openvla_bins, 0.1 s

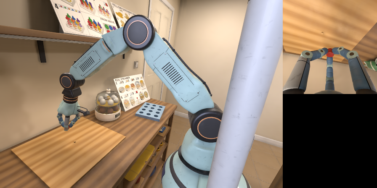R -372 161 647, -30 88 37, -63 10 -77, 15, tips 0 -14 146, 13 8 146, -15 8 146. Base. Camera 540, 8 -94 -34

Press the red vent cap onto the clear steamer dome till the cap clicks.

135 115 140 128 132 131 23 128 128 128 128 128 128 128 128 128 128 128 128
